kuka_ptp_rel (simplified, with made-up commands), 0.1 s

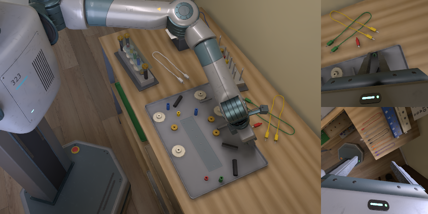R joints 22 131 -9 118 131 -87 15, 332 -502 1227, 0 0 -100, 0 -100 0, 128. L joints 88 17 -115 70 -110 63 93, 803 171 813, 37 21 -91, 49 -87 0, 26. Torso joints 699. Base. Camera 643 -458 1789, -17 57 -80, 97 26 -2

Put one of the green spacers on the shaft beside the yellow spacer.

L: PTP_REL {A1 -0.08, A2 -0.08, A3 -0.01, A4 -0.11, A5 0.06, A6 0.05, A7 -0.07}
L: GRIP(0.0)
